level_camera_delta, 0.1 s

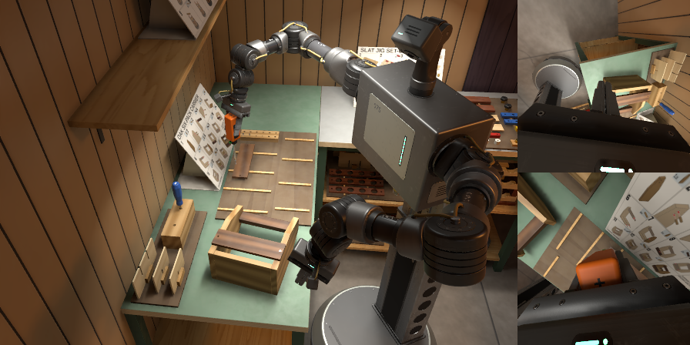R -134 995 1432, -22 95 -21, -71 -1 71, 42. L 78 954 702, -28 95 15, -84 -31 45, 0. Base. Camera 1264, -2 65 76, 100 3 0

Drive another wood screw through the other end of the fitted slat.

R486481441500492500490 L500500500500500500505 B500500500
